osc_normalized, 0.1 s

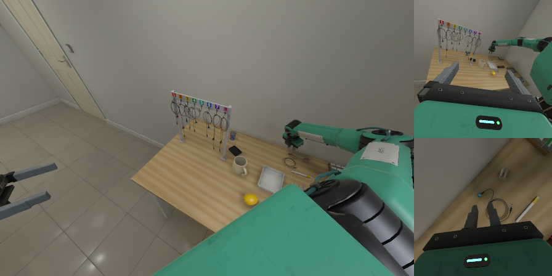R 398 -839 99, -8 -40 -91, -100 7 6, 24. L 472 228 466, 13 -98 -15, -97 -16 18, 110. Base. Head -29 44. Camera 125 -41 782, 63 -35 -69, -48 -88 0

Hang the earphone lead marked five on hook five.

[-0.017, -0.009, -0.068, -0.008, -0.023, -0.036, 0.56, 0.002, 0.003, -0.001, 0.000, 0.000, 0.000, -1.00, 0.000, 0.000, 0.000, 0.000, 0.000]
